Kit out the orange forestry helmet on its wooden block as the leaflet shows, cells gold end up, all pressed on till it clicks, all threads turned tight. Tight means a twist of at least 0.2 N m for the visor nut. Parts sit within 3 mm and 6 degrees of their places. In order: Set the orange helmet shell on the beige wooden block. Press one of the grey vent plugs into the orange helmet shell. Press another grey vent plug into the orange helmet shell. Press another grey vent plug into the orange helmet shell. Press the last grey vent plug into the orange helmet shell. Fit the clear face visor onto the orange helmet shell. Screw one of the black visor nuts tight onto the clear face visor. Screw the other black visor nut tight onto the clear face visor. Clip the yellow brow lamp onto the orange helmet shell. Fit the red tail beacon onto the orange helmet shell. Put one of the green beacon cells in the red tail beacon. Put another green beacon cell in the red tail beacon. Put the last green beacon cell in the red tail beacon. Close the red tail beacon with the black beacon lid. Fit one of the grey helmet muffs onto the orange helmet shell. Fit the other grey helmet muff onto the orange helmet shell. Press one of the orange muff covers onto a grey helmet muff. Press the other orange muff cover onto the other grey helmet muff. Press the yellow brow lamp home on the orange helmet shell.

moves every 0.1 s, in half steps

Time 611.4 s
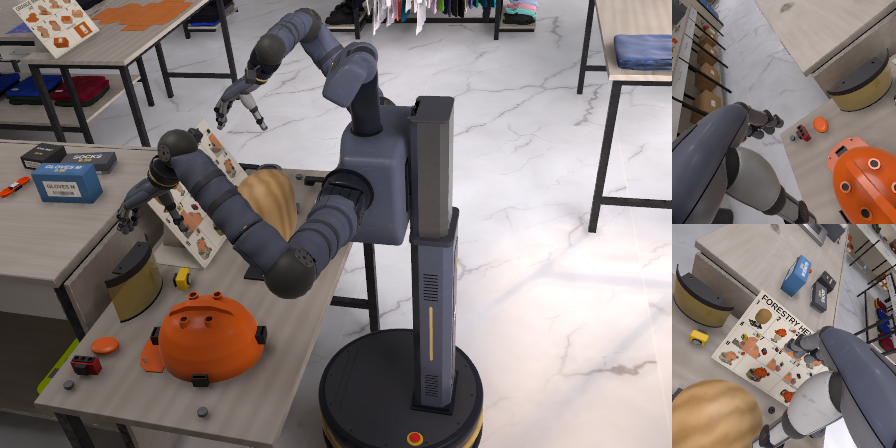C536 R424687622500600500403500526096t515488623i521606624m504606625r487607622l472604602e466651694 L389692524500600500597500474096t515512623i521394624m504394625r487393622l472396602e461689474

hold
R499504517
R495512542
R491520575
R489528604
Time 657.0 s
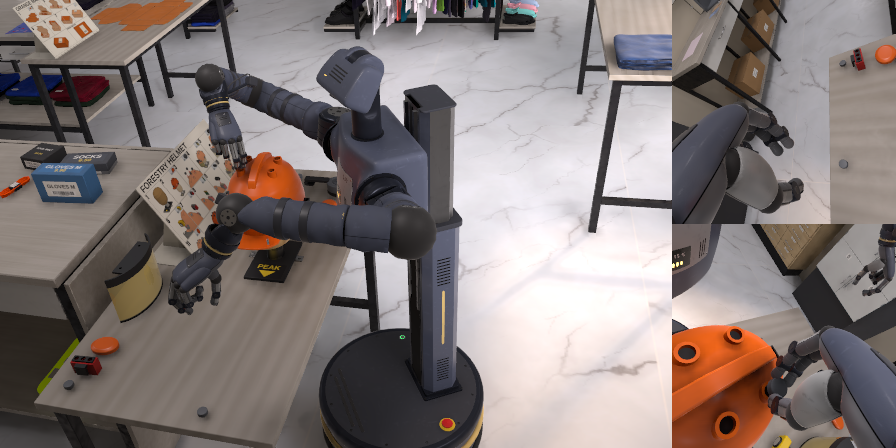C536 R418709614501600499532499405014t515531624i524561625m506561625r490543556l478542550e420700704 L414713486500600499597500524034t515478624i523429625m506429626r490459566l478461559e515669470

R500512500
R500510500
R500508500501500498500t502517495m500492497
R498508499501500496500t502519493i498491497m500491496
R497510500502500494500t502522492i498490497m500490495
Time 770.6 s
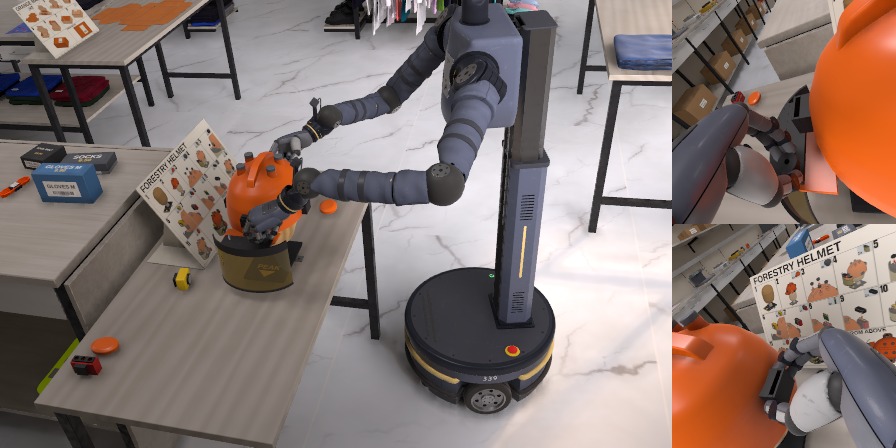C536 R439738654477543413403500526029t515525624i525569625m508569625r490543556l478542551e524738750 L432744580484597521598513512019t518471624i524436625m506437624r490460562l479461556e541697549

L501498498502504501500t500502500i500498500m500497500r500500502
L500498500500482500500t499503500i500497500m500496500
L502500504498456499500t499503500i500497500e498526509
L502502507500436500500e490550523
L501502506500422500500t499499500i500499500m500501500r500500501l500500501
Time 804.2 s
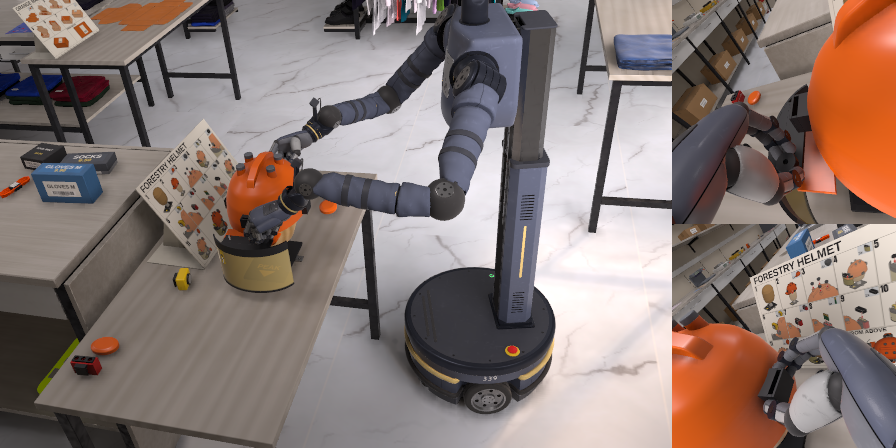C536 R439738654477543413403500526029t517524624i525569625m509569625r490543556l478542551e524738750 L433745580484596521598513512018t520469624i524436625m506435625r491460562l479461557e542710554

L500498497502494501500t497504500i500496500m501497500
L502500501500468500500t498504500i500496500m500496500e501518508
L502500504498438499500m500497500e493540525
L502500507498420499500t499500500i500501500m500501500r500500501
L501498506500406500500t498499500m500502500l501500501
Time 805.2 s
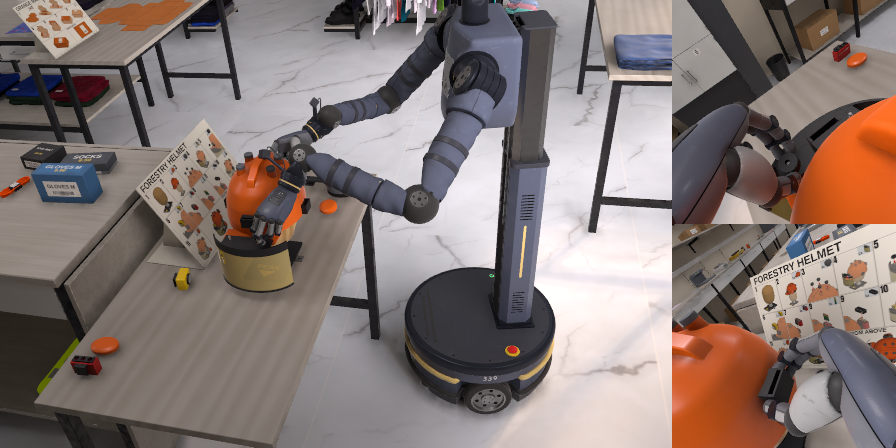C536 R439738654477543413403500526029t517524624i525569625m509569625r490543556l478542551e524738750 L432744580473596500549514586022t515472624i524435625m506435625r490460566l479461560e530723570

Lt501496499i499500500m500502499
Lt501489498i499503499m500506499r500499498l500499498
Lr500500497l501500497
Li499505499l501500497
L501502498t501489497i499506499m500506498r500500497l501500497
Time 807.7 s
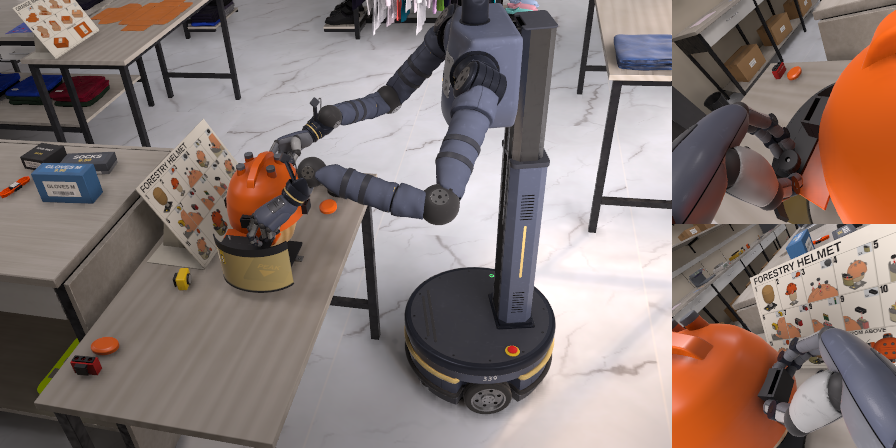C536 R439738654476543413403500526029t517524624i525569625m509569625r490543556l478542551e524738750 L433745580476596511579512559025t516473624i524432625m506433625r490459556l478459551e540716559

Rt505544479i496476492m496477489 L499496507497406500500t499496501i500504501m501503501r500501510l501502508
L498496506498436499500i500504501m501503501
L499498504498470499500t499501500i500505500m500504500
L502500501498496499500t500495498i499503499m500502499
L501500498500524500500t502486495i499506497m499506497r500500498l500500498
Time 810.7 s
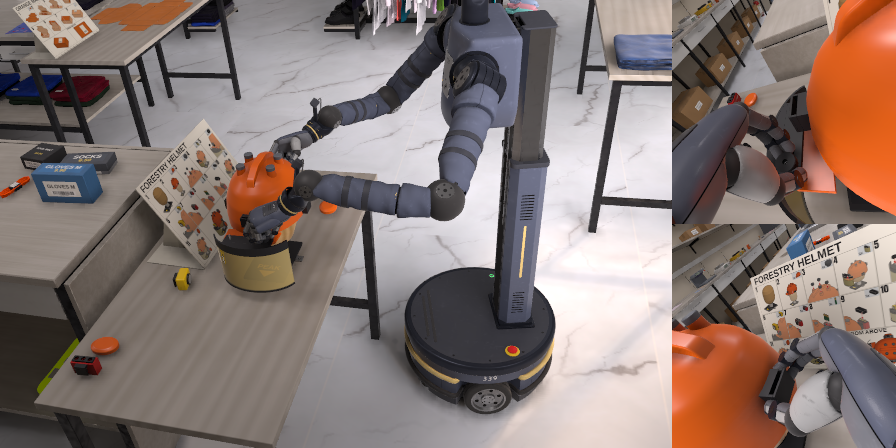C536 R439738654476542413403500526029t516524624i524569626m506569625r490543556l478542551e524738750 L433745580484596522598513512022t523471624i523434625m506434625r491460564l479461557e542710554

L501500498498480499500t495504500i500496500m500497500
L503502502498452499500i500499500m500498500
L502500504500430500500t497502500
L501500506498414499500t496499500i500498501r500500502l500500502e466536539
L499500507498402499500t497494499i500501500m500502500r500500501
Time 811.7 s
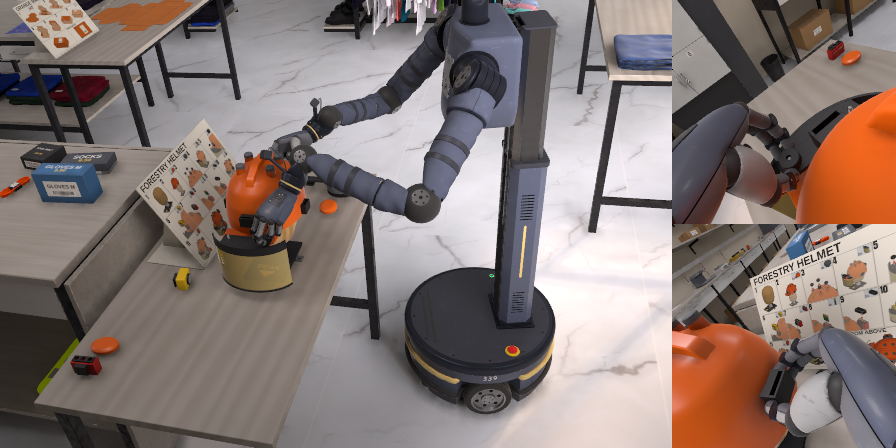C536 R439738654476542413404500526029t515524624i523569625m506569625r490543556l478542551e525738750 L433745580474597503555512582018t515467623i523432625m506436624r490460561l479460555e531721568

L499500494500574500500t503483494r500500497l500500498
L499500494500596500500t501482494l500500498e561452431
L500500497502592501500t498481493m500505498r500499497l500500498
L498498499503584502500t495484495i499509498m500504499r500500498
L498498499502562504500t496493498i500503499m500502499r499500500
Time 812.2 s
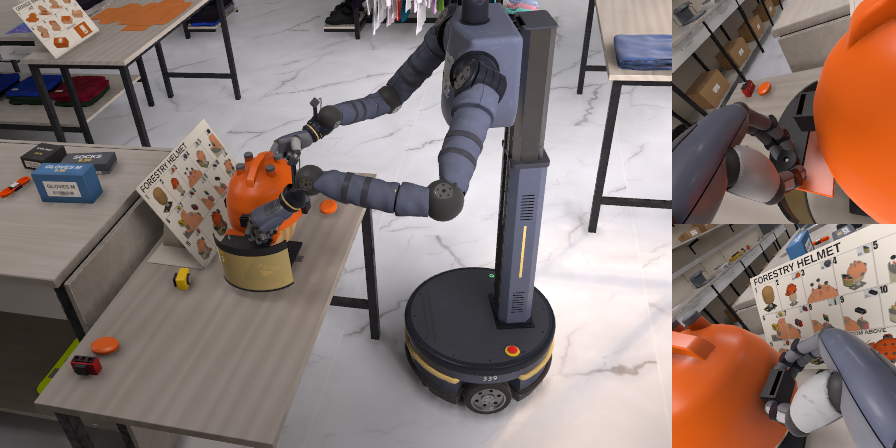C536 R439738654476542413403500526029t515524624i523568625m506569625r490543556l478542551e525738750 L432745580483596521597512521018t523468624i523435625m506436624r490460558l479460553e542711555

L500498497500536503500t498501500i500497500m500501500r500500502l500500501
L502498497499512502500t497502500i500495501m500500499
L501498498500492500500t496504500i500494501m500498500r500500501
L502500501500462500500i500497500e500526513
L503502502498434499500i500501500
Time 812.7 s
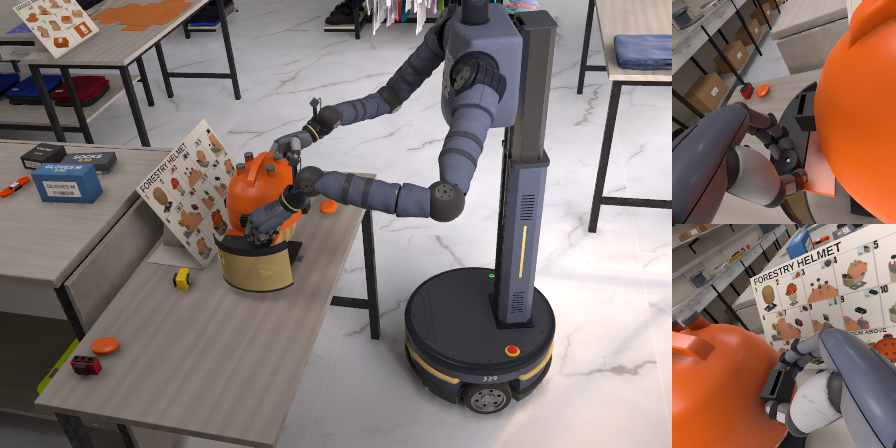C536 R439738654476542413403500526029t514524624i523569625m506569625r490543556l478542551e524738750 L433745580481596519594513530026t522472624i523429625m506434624r490460559l479460554e542711555

L503502505498416499500t497498500i500505500m500502500
L499498507498404499500t494498500i500501500m501499501r500500507l500501506
L498498509498406499500t495492498i500502499m500502500r500500504l500501504
L499498507498436499500t497485496i500505499m500505499r500499501l500500501
L499498504498470499500t501480494i499508498m500508497r500500497l501499497
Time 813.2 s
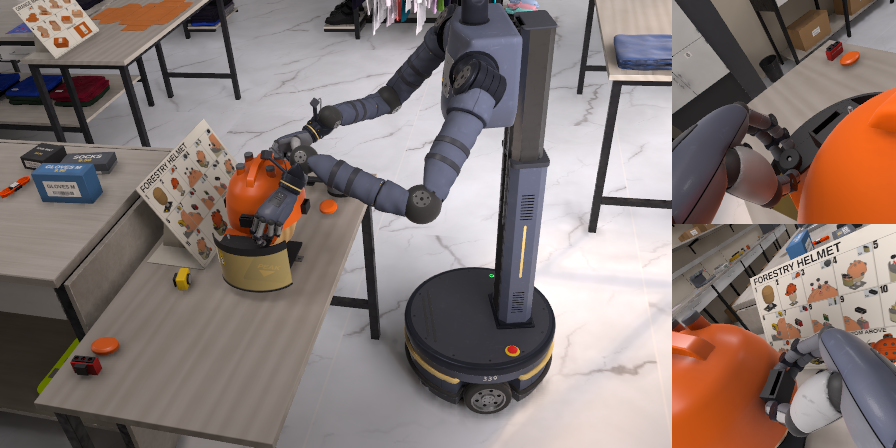C536 R439738654476542413403500526029t514524624i523568625m506568625r490543556l478542551e524738750 L433745580474597502552513585019t515468623i524432625m506437624r490459563l478461557e531722568

L500498500498498499500t502483494i499508498r500500497
L500500497500524500500t503482494i499510497m500508497r500500497l501499498
L499500494500562500500r500500497l500499498
L499500494500592500500l500500498
L500500497502598501500m500505498r500499497l500500498
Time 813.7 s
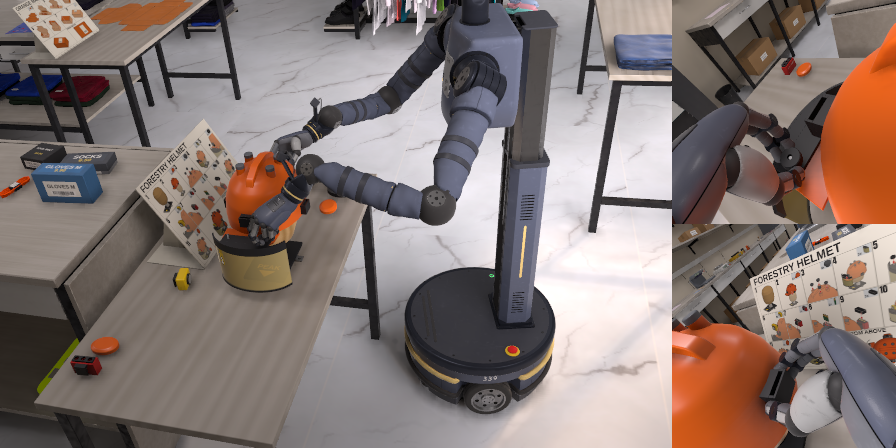C536 R439738654476542413404500527029t515524624i523568625m506568625r490543556l478542551e525738750 L433745579478597513585512551018t523468624i524432625m506439623r490460559l479459553e538718561

L499500502503592502500t495482494m500504499
L499498502500570503500t495491497i499505499m500502499r500500499
L500498497500542503500t497500500i500498501m500502500r500501501l500500501
L501498496500520503500t497502500i500495501m500501500
Lt496503500i500494500m500499499r500500501
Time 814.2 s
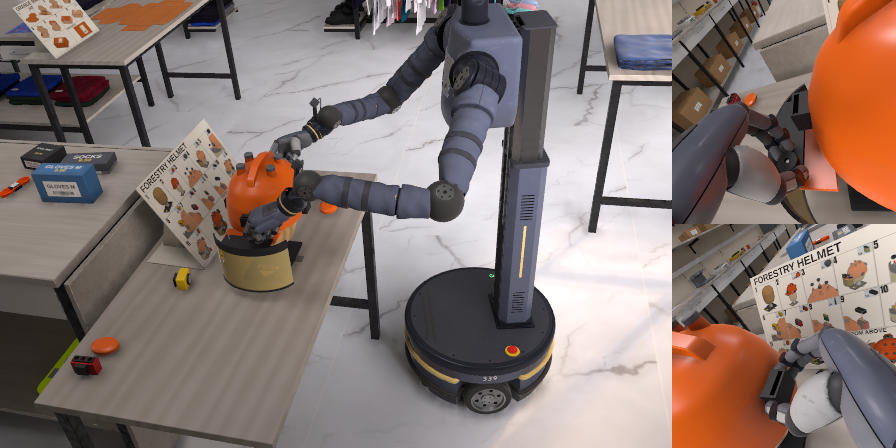C536 R439738654476542413403500526029t514524624i523568625m506569625r490543556l478542551e524738750 L432745580484596522599514510021t526469624i524431625m506436624r491460558l478459553e542712555

Lt496503500m500498499r500500501
L502498501500502500500t496502500i500501500
Lt495502500
Lt495501500
L500500500500496500500t495501500
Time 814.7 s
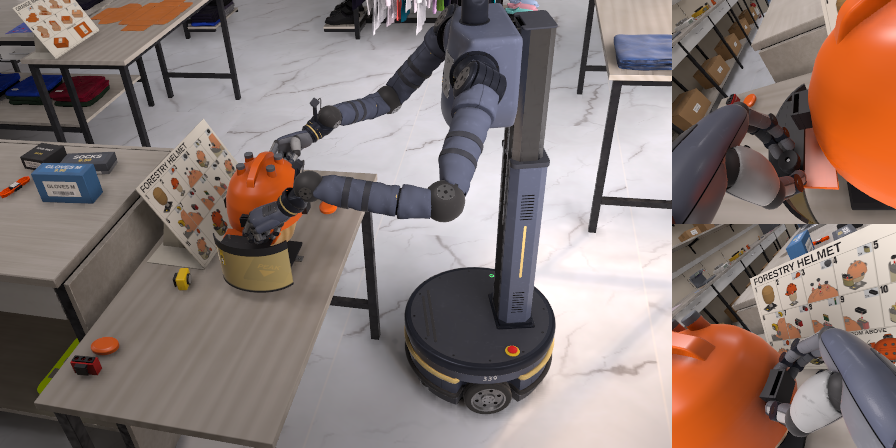C536 R439738654476542413403500526029t514524624i523568625m506569625r490543556l478542551e524738750 L433745579485596522599514510025t521473624i524431625m506434623r491460559l478459553e542711554

L502500501500488500500t499500500
Rt504544480m500478490 L502500504498468499500t499502500m500499501r500500502l500500502
L501500506498442499500m500498501
L502500507498424499500t495501501i500501501m501499502r499500507l501501506
L501498506498408499500t496496500i500502500m500500501r499500505e454538551
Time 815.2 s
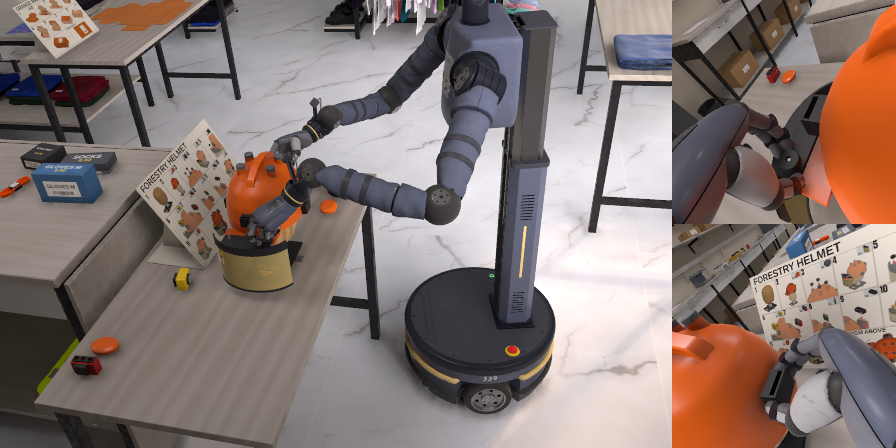C536 R439738654476542413404500526029t514524624i523568625m508569625r490543556l478542551e524738750 L433745580477597512583513554028t517474624i524432626m506433625r490460564l479460557e540716558

L498496506497402500500t497499500m500501501r500500504
L497496508497426500500t499495500i500506500m500505500
L499500507497460500500t500501500
L502500501498490499500i500505500m500505500
L501500498498514499500t501493499i499502499m500502499
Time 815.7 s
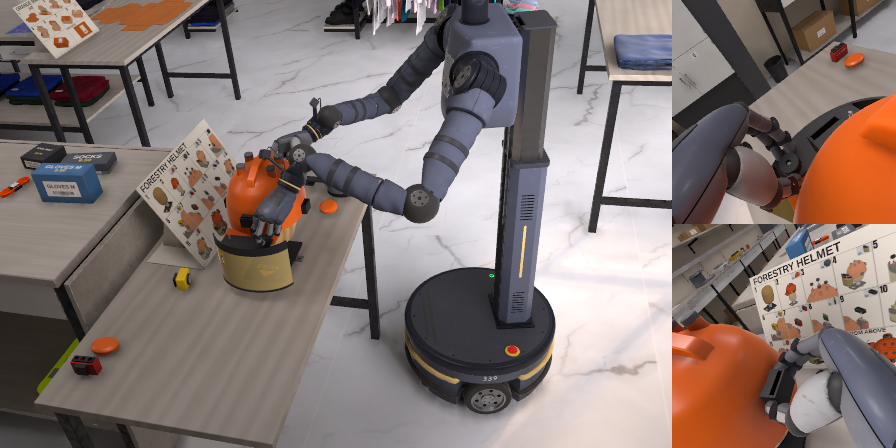C536 R439738654476542413404500526029t514524624i523568625m508569625r490543556l478542551e524738750 L432744580474596500553514584022t515473624i524436626m506437626r490460566l479461560e530722569

L501500498500552497500t501484496i499506497m500506497r500500497l500500497
L502502497501588498500t502478493i498509496m500508495
L502500494501596498500i499511497m499509496r500500497e558450431
L501500496502590501500t499480493i498512496m499510496r500500497l501500498
L498498496502576501500t496488497i499507498m500506498r500500499l500500499
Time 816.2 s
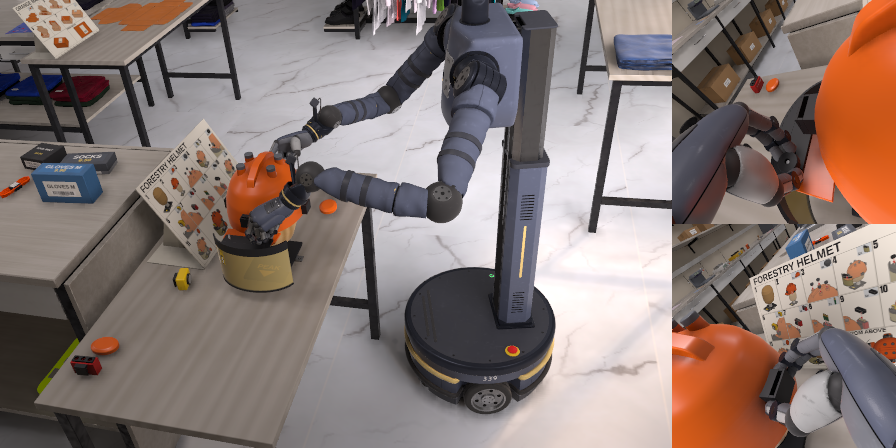C536 R439738654476542413404500526029t514524624i523568625m508569625r490543556l478542551e524738750 L432745580481597516594513532017t519469624i524436625m505437624r490460562l479460556e541713556

L500496497502550501500t499499500i500501500m501501500r500500501l500500501
L500498497502522501500t500502500i500498500m501499500
L501498498500500503500t500503500i500497500m500497500
L502500501499478502500t500504500i500496500m500496500
L502500504500450500500
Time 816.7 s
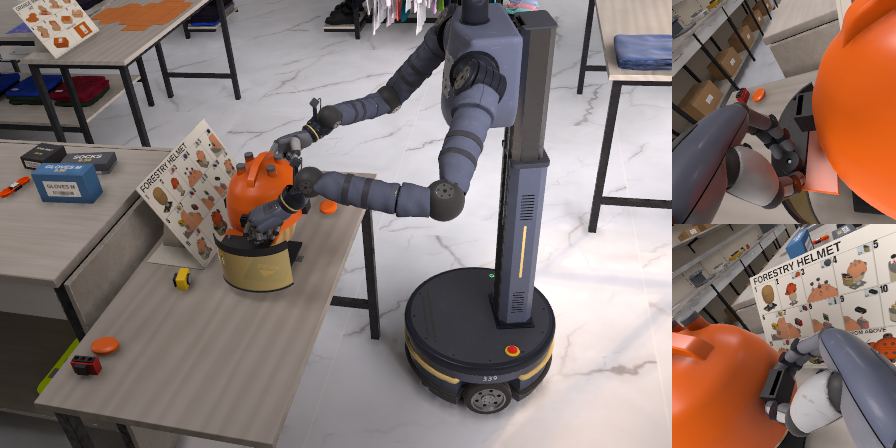C536 R439738654476542413403500526029t514524624i523568625m508569625r490543556l478542551e524738750 L433745579483597518597513522026t518473624i524432625m506433625r490460563l479460557e542711554

L502500507500428500500t499500500i500501500m501500500r500500501
L501500506500412500500t498499500i500502500m500501500r500500502l500500501
L499498507497400500500t497499500i500501500m500500501r500500503l500500502
L499496507497416500500t497496500i500505500m500504500
L499498507497450500500t498496500i500505500m500505500
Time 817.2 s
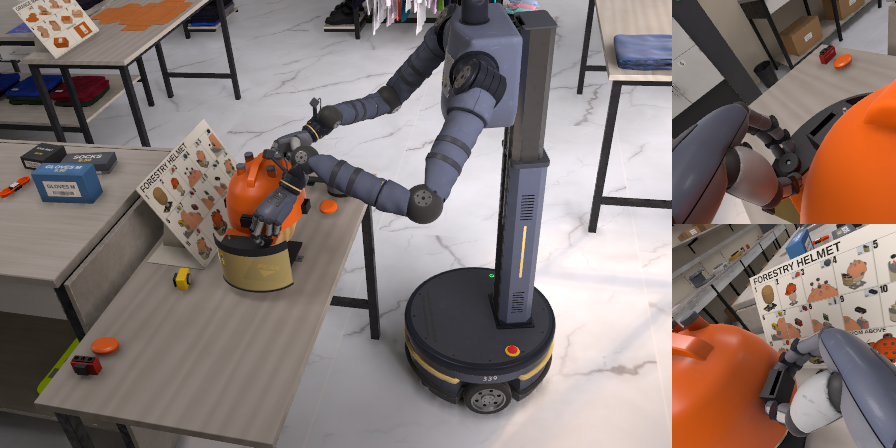C536 R439738654476542413404500526029t514524624i523568625m508569625r490543556l478542551e524738750 L432744580474597502558514580024t516472624i524434625m507433626r491460566l479461559e532721567

L500500503t499496500i500505500m500506500
L500500500500504500500t501495499i499502499m499502499r500500499
L501502496501540498500t502487496i499506498m499505497r500500497l500500498e531482461
Rt505544480 L501502496501580498500t503479493i498509497m499508496
L502500494500596500500i499510497r500500497l501500497
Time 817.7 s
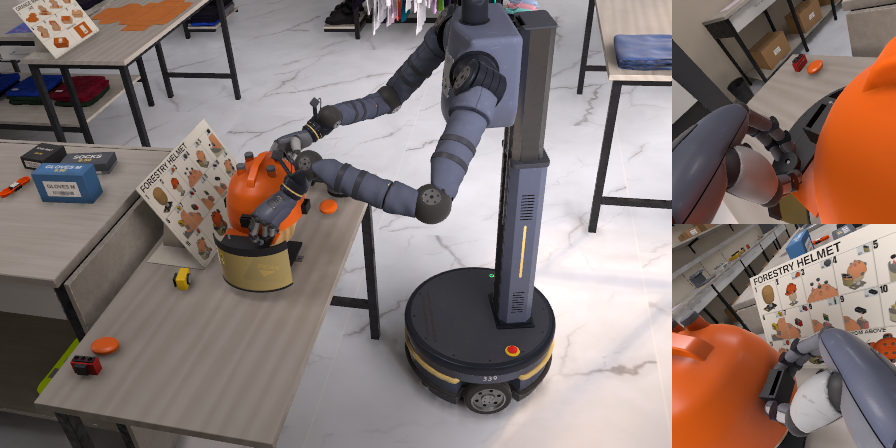C536 R439738654476542413403500526029t515524624i523568625m508569625r490543556l478542551e524738750 L432745580477597510580513558018t517469624i524436625m506437625r491460564l479460557e536718562

L499500494500592500500t500480493i498511496m500509496r500500497
L498498496502582501500t499485496i499509498m500507498
L498496496502558501500t499495499i499503499m500502499r500500501l500500501
L500496497502530501500t500501500i500499500m500499500
L500498500502506501500t500502500i500498500m500497500
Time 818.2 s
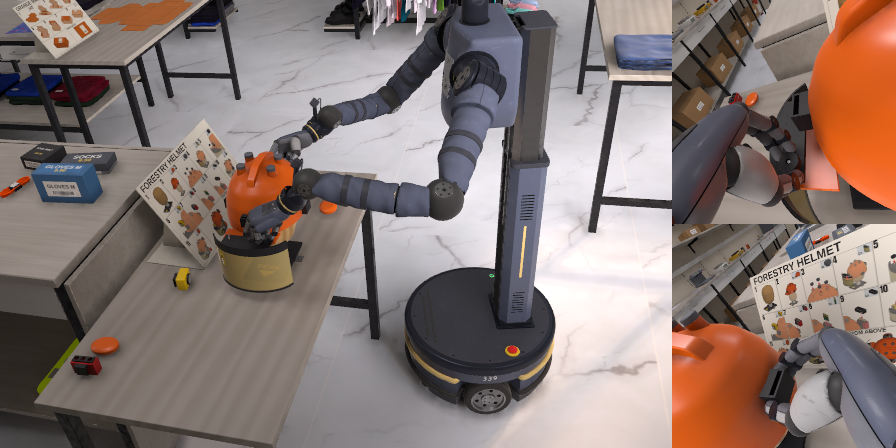C536 R439738654476542413403500526029t515524624i523568625m508569625r490543556l478542551e524738750 L432745579485597520599513511021t518471624i524434626m505436624r491460563l479460557e541710554

L502500501502486501500t499503500i500497500m500496500l500500501
L502500504500458500500t499503500i500496500m500496500
L501500506498432499500
L501500506497416500500t500499500i500501500m500501500r500500501
L501498506499404502500t499499500i500502500l500500501
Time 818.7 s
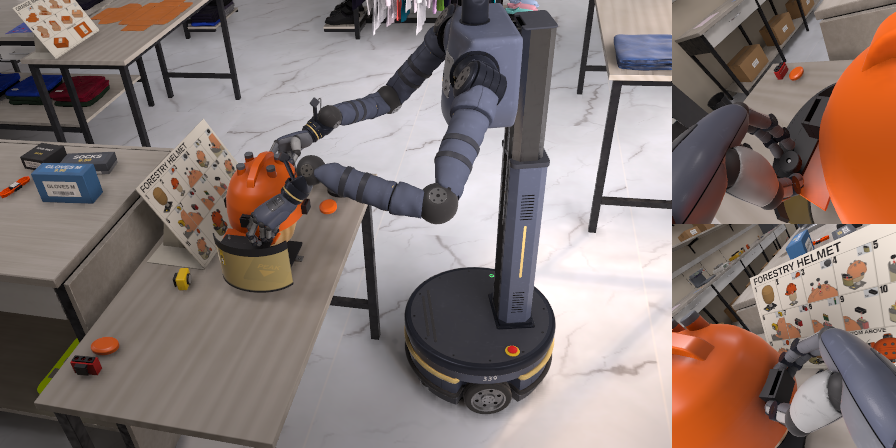C536 R439738654476542413403500526029t515524624i523568625m508569625r490543556l478542551e524738750 L433745580477597510579513560026t517473624i524432626m506433625r491460564l479460558e539715558

L499498507499408502500t498495500i500506500m501503501r499500503l500500502e438536565
L499498507497438500500i500506500m501503501
L500498503497472500500t499498500i500506500m501504501
L500500500498500499500t501497499i499502499m500501499
L501500498501528498500t502488497i499505498m499504498r500499498l500500498
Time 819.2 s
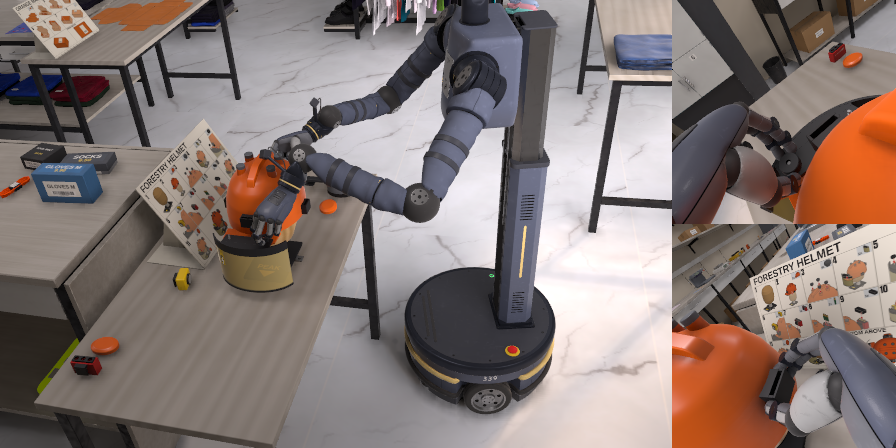C536 R439738654476542413403500526029t515524624i523568625m508569625r490543556l478542551e524738750 L432745580474597501555514582021t515472625i524436626m506435625r490460566l479460560e530720568

L501500496501566498500t503480494i498509497m499507496r500500497
L499500494500592500500t502478492i498511496m500509496l501500497
L499500494502594501500t501479493i498512496m500509497r500500497
L499498494502586501500t498481494m500507498
L500496497502566501500t498491498i499506499m500504499r500500499
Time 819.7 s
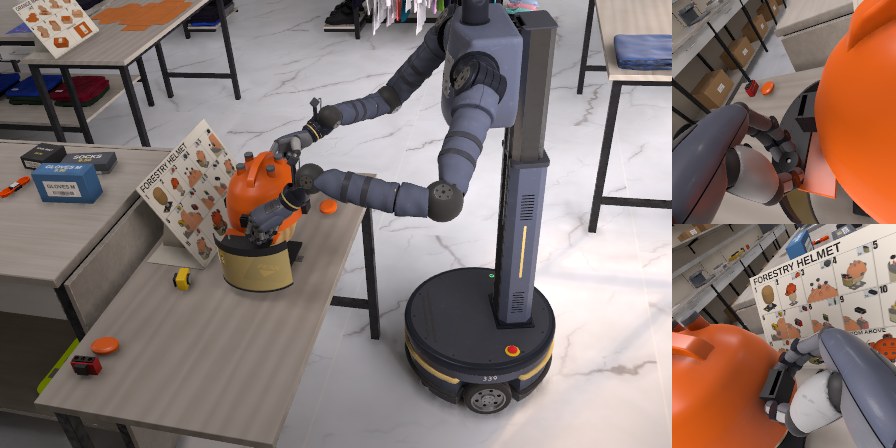C536 R439738654476542413404500526029t515524624i523568625m508568625r490543556l478542551e524738750 L432745579483597518597513522017t520469624i524435625m506438624r490460562l479460556e541712555

L498496499502540501500t499501500i500501500m500499500r500500502l500500501e503476487
L499498502502520501500t499502500i500499500m500498500
Lt499503500i500497500m500496500r500500501
Lt499503500i500496500m500496500
Lm500496500
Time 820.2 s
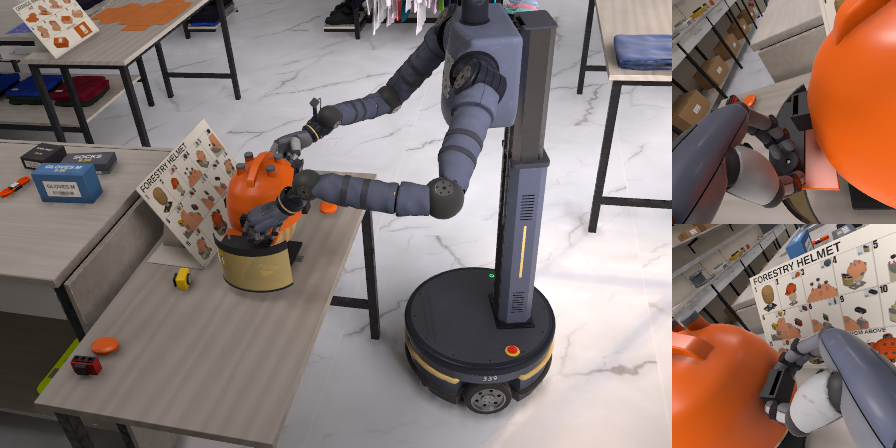C536 R439738654476542413403500526029t515524624i523568625m508569625r490543556l478542551e524738750 L432745580485597521599513509026t519473624i524431626m505433624r490460564l479460557e541709553

Lt499502500i500498500m500498500
Lt498501500i500501500m501500501r500500501l500500501
L500500500498496499500t497501500r500500502l500500502
L502500501497488498500m501500501
Rt506544480m497477490 L502500504495468493500t498501500
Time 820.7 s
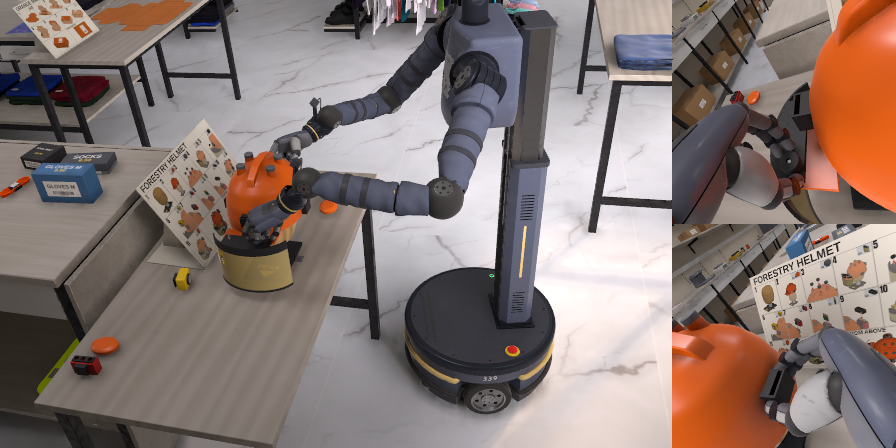C536 R439738654476542413404500526029t515524624i523568625m508569625r490543556l478542551e524738750 L433745579485597519598512516027t516474624i524432626m507432625r490460565l478460559e541709554

L501500506490444487500t499500500i500501500m500501500
L499498507487428484500
L497498508485422483500t499499500i500503500
L498500506487438487500t499495500m500505500
L498498503491462493500m500505500
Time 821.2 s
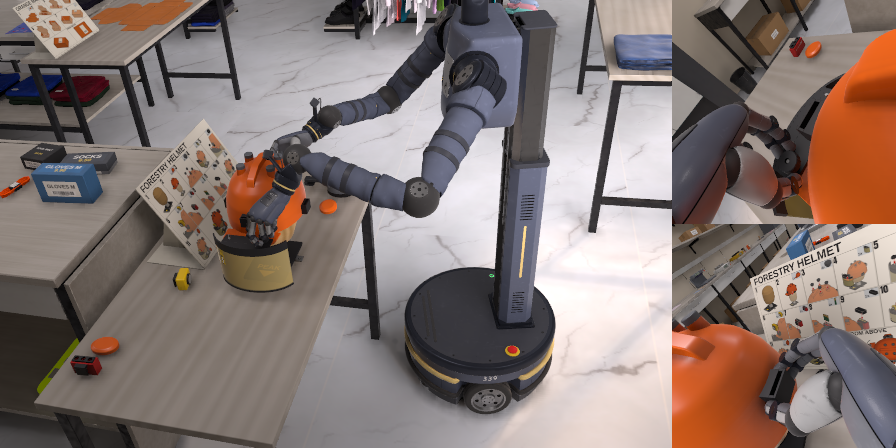C536 R439738654476542413403500526029t515524624i523568625m506569625r490543556l478542551e524738750 L432745580491600502576505565024t515473624i524434626m506434626r490460566l478460559e529714563

L502500501495482496500t500495500m500500499
L502500501t500499499i500503499m500501499
L502500501498504499500t501491497i499507498m500506498r500499499l501500499
L500498500500512500500t502485495i499511497m499510497r500500497l501500497
L500498500501528498500t501486496i499509497m499508497
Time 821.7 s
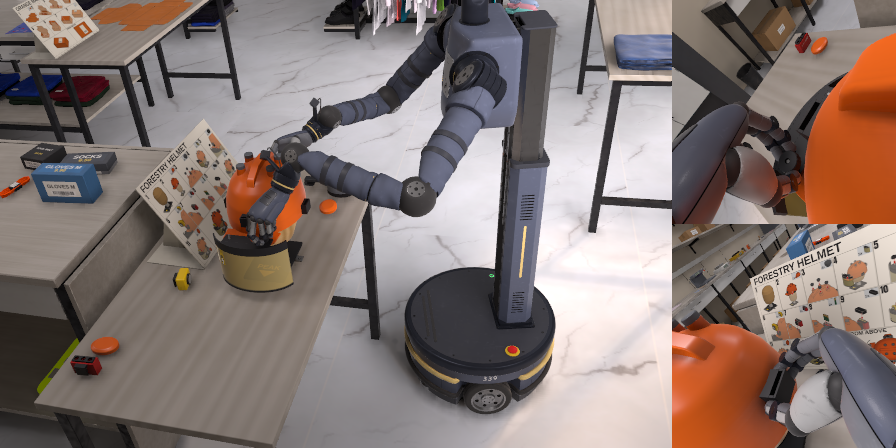C536 R439738654476542413403500526029t515524624i523568625m506569625r490543556l478542551e524738750 L432745580493600500574505567019t515470624i524436625m506437625r490460564l479460558e528714565

L501498498501550498500i499508498r500500497
L501498498500562500500t500485496i498508498m500506498r500500497l500500498
L501498498502564501500t499483495i498510498m500506498l500500498
L500498500502566501500t499481493i498512496m500507497r500500497l500499498
L499498502502566501500i499514495r500499497l500499498
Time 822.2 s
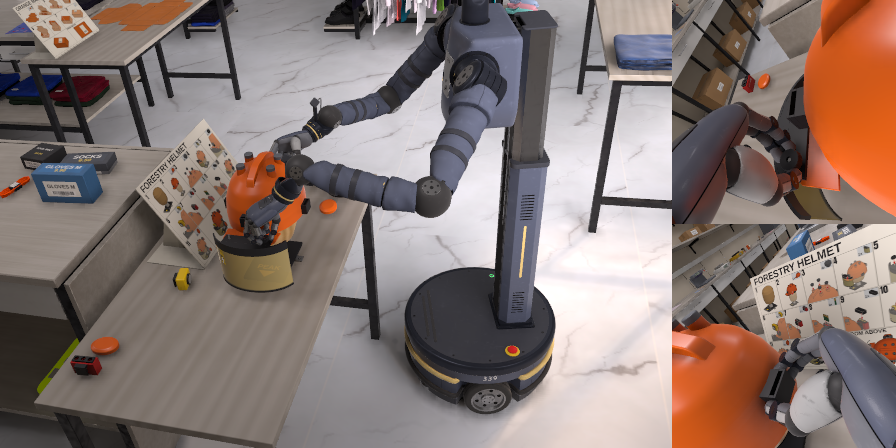C536 R439738654476542413403500526029t515524624i523568625m506569625r490543556l478542551e524738750 L432745579495600504599504514017t517468624i523434626m505439624r490460560l479460554e535710557

L500498503502552501500l500499498
L500498503502534501500t498482494r500499498l500499498
L502498504500518500500e499490494
L502498504500508500500
Lt497482494m501505498r499499499l500500499
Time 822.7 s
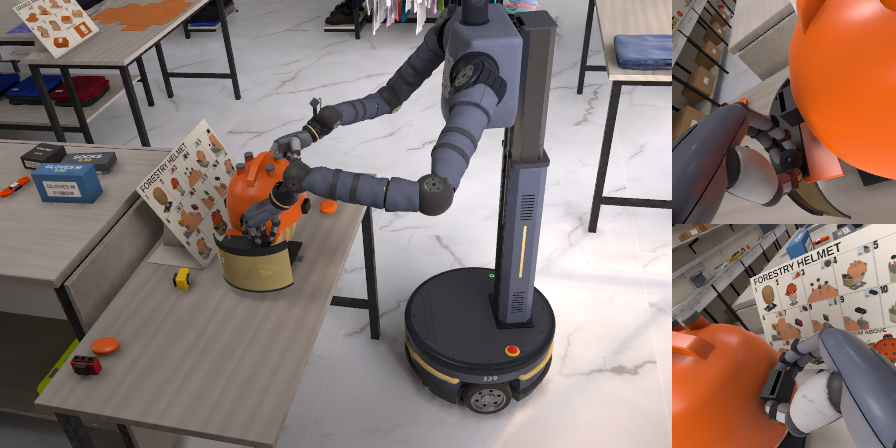C536 R439738654476542413403500526029t515524624i523568625m506569625r490543556l478542551e524738750 L432745579496600506600505492016t517468624i525434626m505439624r490459557l478458552e536707555

hold
Lt497483494i497513496r500499499
Rt505544480m499478490 Lt498492497i499506498m500502499
Lt501500500i501500500m499500500r500501501l500500501
Lt500502500i500499500m500498500r500501501
Lt500503500i500497500m500497500
Lt499503500m500497500
